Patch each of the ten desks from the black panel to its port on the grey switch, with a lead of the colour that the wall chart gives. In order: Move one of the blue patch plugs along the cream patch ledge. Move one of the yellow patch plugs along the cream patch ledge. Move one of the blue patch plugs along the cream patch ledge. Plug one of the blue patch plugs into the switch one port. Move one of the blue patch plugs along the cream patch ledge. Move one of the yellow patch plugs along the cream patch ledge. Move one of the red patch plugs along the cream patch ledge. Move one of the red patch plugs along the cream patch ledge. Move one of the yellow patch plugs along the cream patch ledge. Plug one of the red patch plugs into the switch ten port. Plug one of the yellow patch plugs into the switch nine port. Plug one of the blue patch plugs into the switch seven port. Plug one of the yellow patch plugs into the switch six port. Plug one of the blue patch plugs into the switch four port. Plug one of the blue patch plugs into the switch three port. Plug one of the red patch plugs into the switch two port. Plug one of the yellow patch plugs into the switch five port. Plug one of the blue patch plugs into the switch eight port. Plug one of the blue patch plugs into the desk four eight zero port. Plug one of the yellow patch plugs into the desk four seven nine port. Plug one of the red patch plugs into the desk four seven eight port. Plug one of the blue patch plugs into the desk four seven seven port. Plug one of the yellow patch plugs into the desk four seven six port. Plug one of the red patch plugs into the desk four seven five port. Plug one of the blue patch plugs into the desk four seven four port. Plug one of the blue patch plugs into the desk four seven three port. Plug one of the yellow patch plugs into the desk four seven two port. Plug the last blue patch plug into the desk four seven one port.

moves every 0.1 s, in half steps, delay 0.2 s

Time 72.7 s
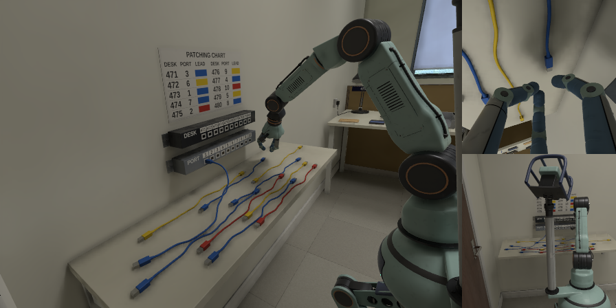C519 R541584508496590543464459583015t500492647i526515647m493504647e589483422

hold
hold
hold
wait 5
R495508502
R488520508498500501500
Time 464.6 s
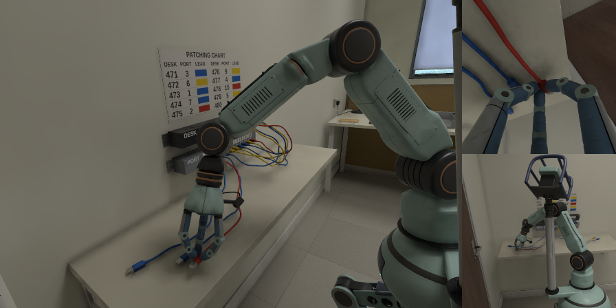C519 R477589355478591464504464407008t500491648i517510644m493505647e565490391

R551456574502534505500
R551456578502534505500
R551458578503534503500
R553458577505534502500
R552458575505534502500
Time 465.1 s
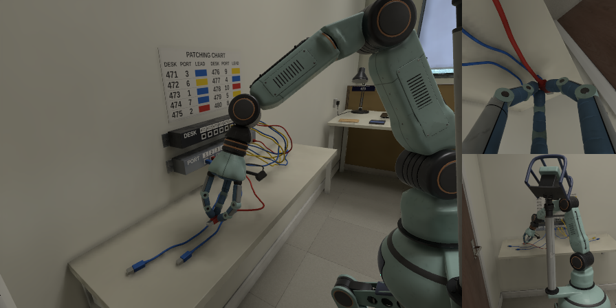C519 R488576373465590473481464408008t500491648i517510644m493505647e586478397

R552456575505536502500
R552456575505536502500
R552458575505534502500
R550458576507534501500
R550456576507536501500
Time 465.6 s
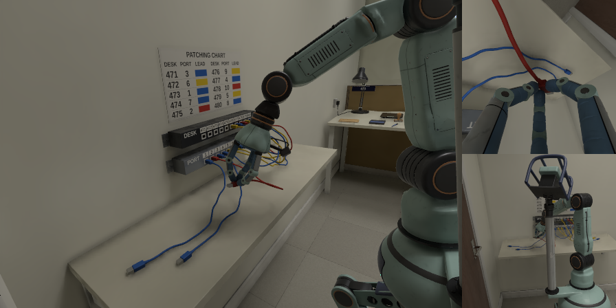C519 R502564395456589489453466419008t500491648i517510644m493505647e609471397

R550456576507536501500
R550456576507536501500
R550456576506536499500
R547456575508536499500
R537458576508536499500
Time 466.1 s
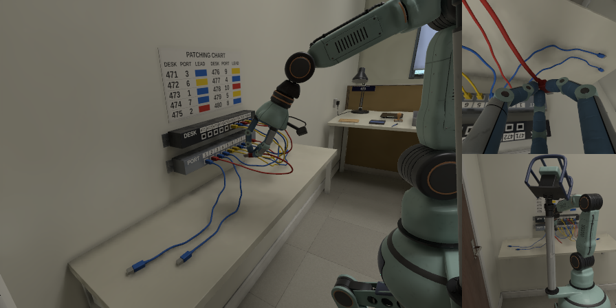C519 R516552416453588508430468436008t500491648i517510644m493505647e626469393

R523462575508536499500
R503466575508536499500
R486468575508536499500
R465472573506536499500
R449476571506536499500
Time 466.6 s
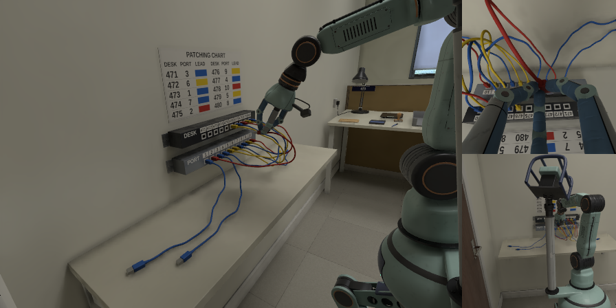C519 R524541437459587528412472461008t500491648i517510644m493505647e629469389

R441482568507534497500
R442490561507530497500
R450504549506524499500
R460518538504518500500
R470534527
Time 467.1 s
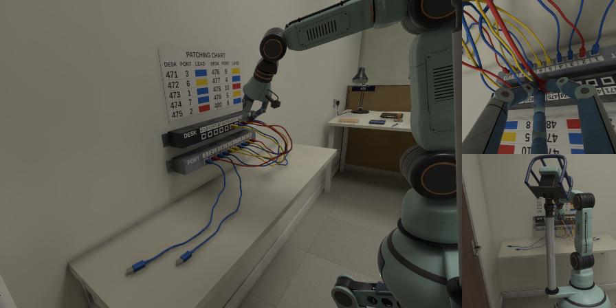C519 R512535456473586544404475489008t500491648i517510644m493505647e609471397

R479542516
R489538509
R494526505
R496514502
R498506501500502500500
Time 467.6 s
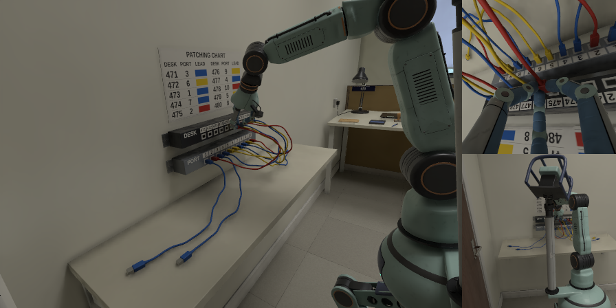C519 R504544463477585547403475497008t500491648i517510644m493505647e598474401

hold
hold
R500498500
R498498501
R495498502502502499500
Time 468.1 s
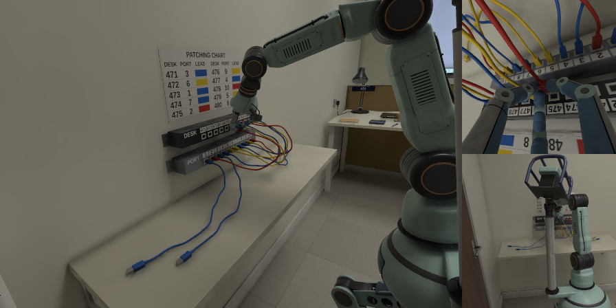C519 R504546463477585547403475498008t500491648i517510644m493505647e597474402

R489498505504504498500
R485498505504504498500
R485498507504502498500
R488498508
R492500506
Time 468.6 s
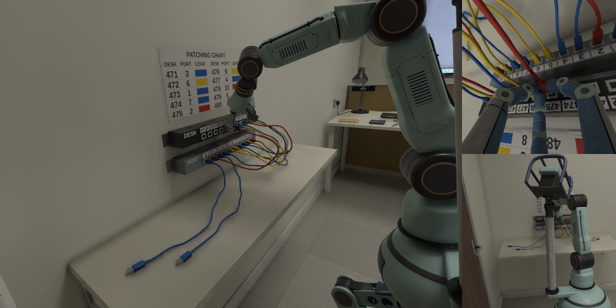C519 R501545464479584550403476499008t500491648i517510644m493505647e595475403

R494500505
R494500505t500502498m499499500
R491500504t500503497
R491500504t500505495
R494500505t500510494m499502501
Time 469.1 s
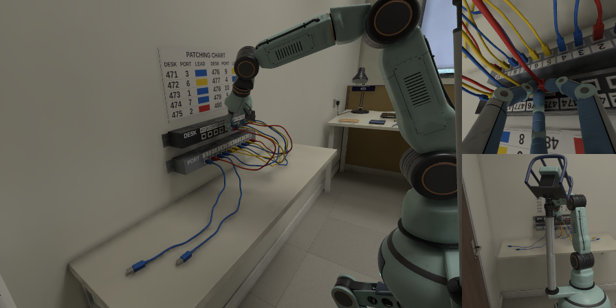C519 R499545465479584550403476499009t500489648i517508643m493503646e593476403

R494500505t500514493m500504501
R492502506t500518492m501506500
hold
R501502502
R502502499t500502500m502499500
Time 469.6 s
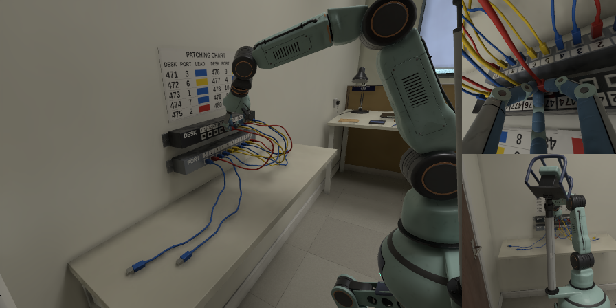C519 R498545466479584550403477499009t500490647i517508643m492504647e591477404

R502500499t500502500m504497499
Rm506495499
Rt500506498m507496498
Rt500509497m507496497
Rt500511495m507497496
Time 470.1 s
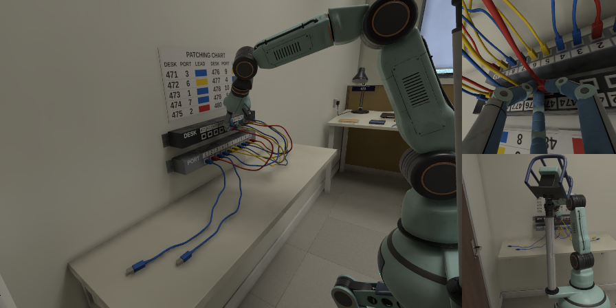C519 R498545465479584550403476499009t500489648i516509643m492503648e592477404

Rt500513493i502501499m506499495
Rt500513491i509505499m504501496
Rt500513490i508503498m503501497
Rt500508494i509502498m501499499
Rt500500501i502500500m499498500
Rt500497502i497499503m499498501
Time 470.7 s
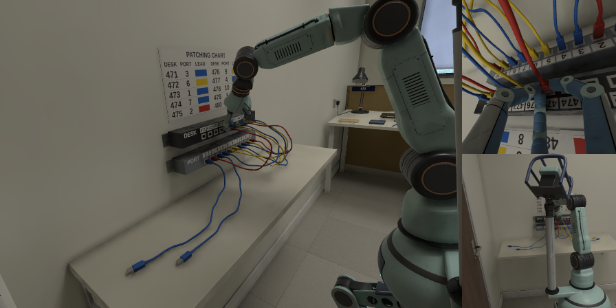C519 R499545466479584550403476499010t500496644i524513642m494506645e592476404

Rt500498502i493497503
Rt500497502i495498503
Rt500497502
hold
hold
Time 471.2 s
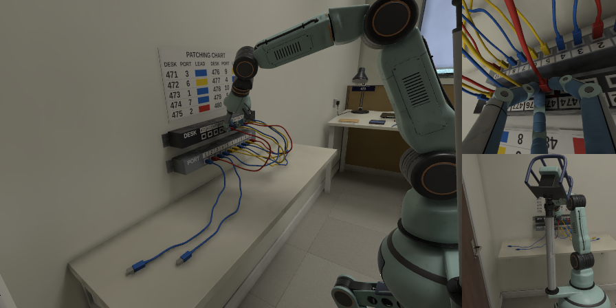C519 R499545465479584550403476499011t500492647i521512645m493505647e592477404

R505498498499500503500t500501499
R512496492496502506500t500502499
R519498489491502513500
R523506487484502518500
R520512491478502519500
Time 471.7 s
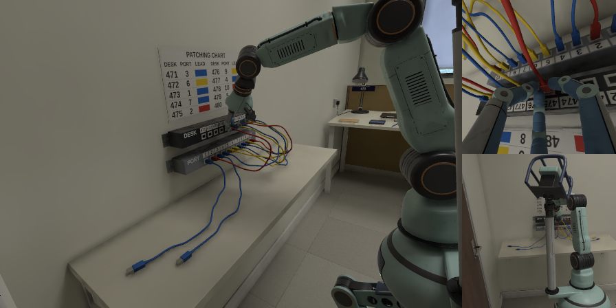C519 R500545464476584549404473500011t500491647i521512646m493505646e594476403

R514514498477500517500
R507516501477498517500
R503514501481498517500
R499516498491504513500
R495516494500508509500
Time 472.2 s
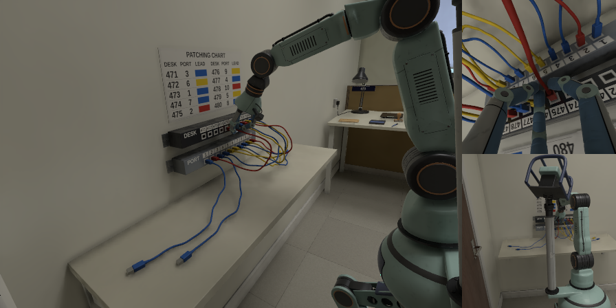C519 R504548462461587531410456508011t500491647i520512646m493505646e602473401

R493512490502506505500
R497508493502506504500
hold
hold
hold
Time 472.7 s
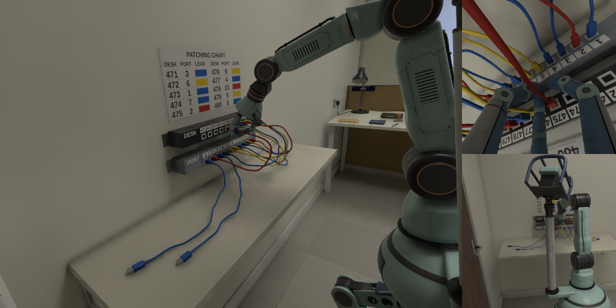C519 R503551461458584533413452513011t500491647i520512646m493505646e602473401

Ri491495500
Ri488493497
Ri487493496
Ri486492494
Ri488493494
hold
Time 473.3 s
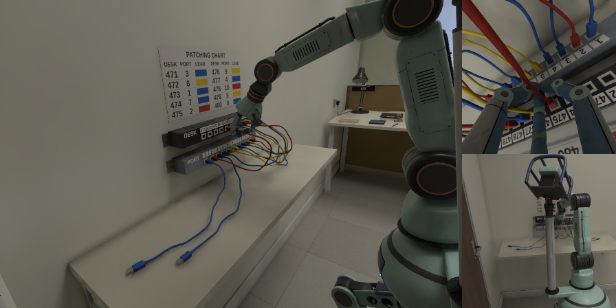C519 R503551461458584533413452513003t500491647i510506644m493505646e602473401

hold
hold
hold
hold
R497496499
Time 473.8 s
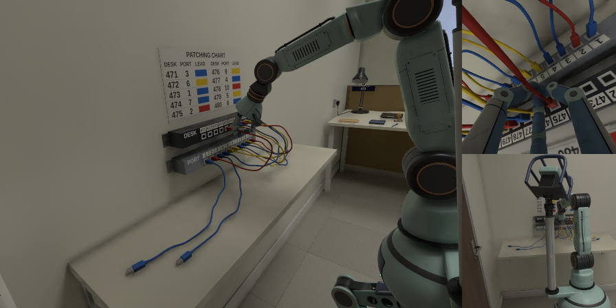C519 R503551461458584533413452513000t500491647i504502642m492504647e602473401

R495492498
R495490498
R496492500m504501499
R495494502m505503499
R495494502t500502499m506504499
Rm507506500
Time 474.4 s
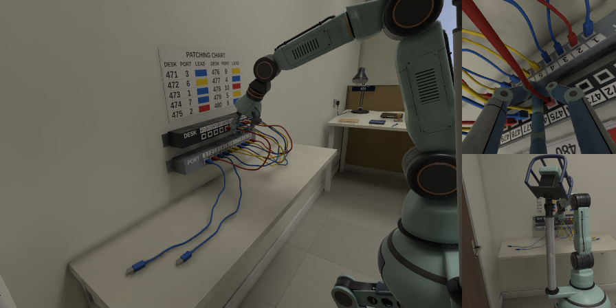C519 R502549461458585533413452513000t500490648i504501642m492502647e602473401

Rm507508500
Rm507510499
Rm506512498
Ri493498496m506514498
R494500501m505514498
R493500499m504514499
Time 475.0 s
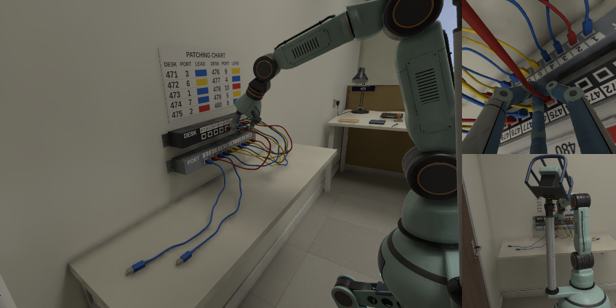C519 R502549461458585533413452513000t500490648i505501642m494503646e602473401

R489500500m503514501
R488498503m503515502
R487498506m504514502
R486500504m505514502
R487502506m504515503
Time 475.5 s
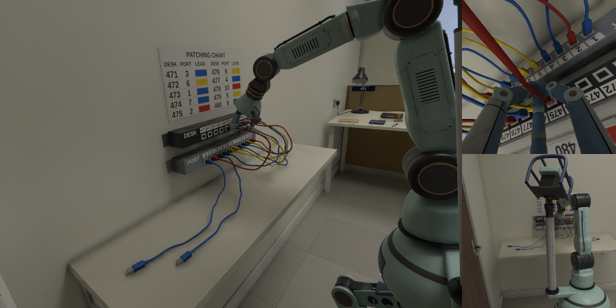C519 R502549461458585533413452514000t500490648i504501642m494503645e602473401

R490502507m503516503
R491502509m500518504
R491504509m498519504
R489504509m495521504
R487504510m494521503
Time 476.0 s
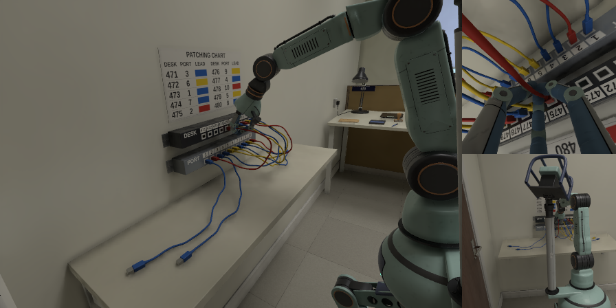C519 R502549461458585533413452513000t500489648i506500642m496501646e602473401

Rm496520502
R486502508m495520502
R486502508m493522504
Rm492523505
R486500508
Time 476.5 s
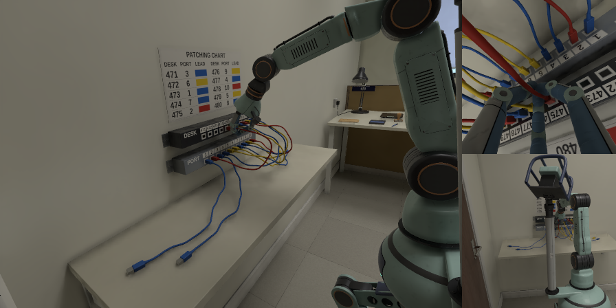C519 R502549462458585533413452513000t500489648i505500642m494502644e601473401

Rm494521506
Rm496520505
Rm497520505
hold
hold
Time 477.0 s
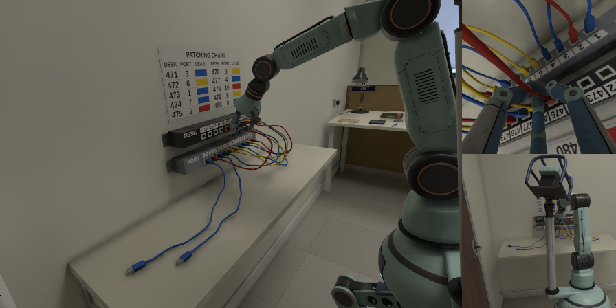C519 R502549462458585533413452513000t500489648i505500642m495502645e601473401

Rm495521505
hold
R486502508m494522506
Rm493522506
R484502509m493522506
Rm492523505
Rm491523506
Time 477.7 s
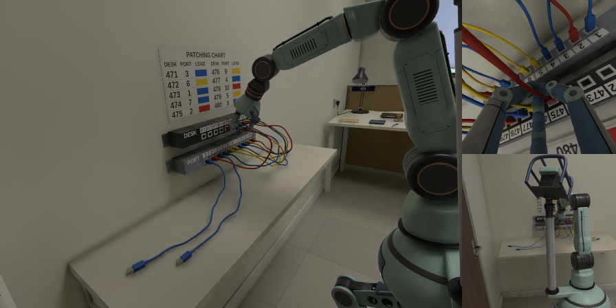C519 R501549463458585533413452514000t500489648i505500642m494503646e601473402

R485500507m490524506
hold
Rm489524506
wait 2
Ri510509503m490523506
Ri509509503
Ri510509503
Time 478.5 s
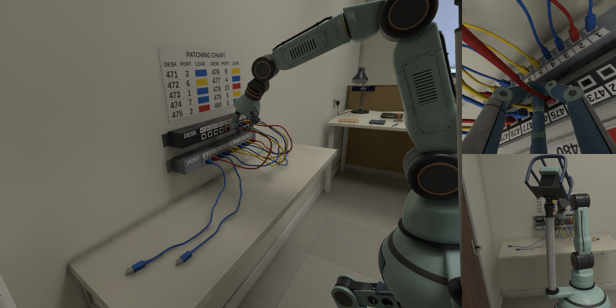C519 R501549463458585533413452514000t500489648i505500642m494503646e600474402

R487500506i511508502
Ri512507502
Ri510506501
hold
hold
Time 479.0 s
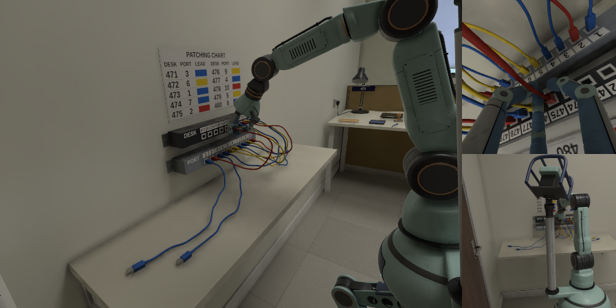C519 R501549463458585533413452514011t500490648i520512646m494502646e600474402

Ri501500500
hold
hold
R501498502
R515492500
R520468500m491520504
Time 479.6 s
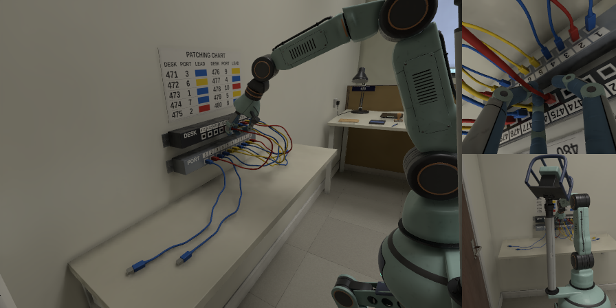C519 R501549463458585533413452514015t500490647i526515647m494503646e600474402

R519444503500502500500m493512502
R522434510499508498500m501496498
R528438523499516498500m506485496
R545462546499522498500m507486497
R561488567498526496500m505491498
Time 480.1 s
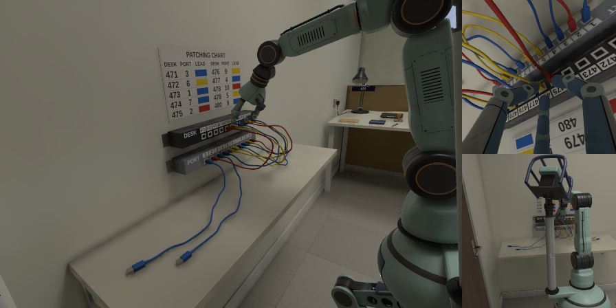C519 R508536465460585535414452519021t500492647i526515647m488513649e607471398

R565498576498526496500
R569500579498526496500m501498499
R569500579498526496500
R568500577498526496500
R566502578500526496500
